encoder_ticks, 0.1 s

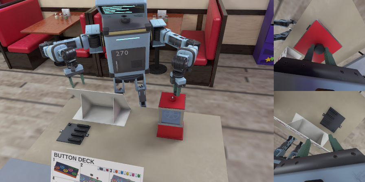R joints 92 80 -69 124 92 -91 19, 375 -372 348, 15 8 -99, 41 -91 -1, 60. L joints 98 34 -78 75 85 -98 139, 564 236 322, 0 -1 -100, 99 15 0, 33. Torso joints 499. Base. Camera 1537 -127 1074, -81 10 -58, 15 99 -5
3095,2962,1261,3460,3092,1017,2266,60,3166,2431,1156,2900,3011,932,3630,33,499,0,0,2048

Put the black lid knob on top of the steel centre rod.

3094,2962,1261,3460,3092,1018,2266,60,3165,2425,1156,2898,3010,932,3634,23,499,0,0,2048
